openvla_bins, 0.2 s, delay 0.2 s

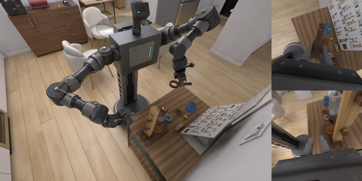R -9 171 826, 63 2 77, 59 64 -50, 24. L 342 -56 922, 32 59 74, 6 76 -64, 33. Base. Camera 953, 2 -64 -77

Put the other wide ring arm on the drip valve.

128 128 128 128 128 128 55 119 137 111 128 147 150 57 128 128 128
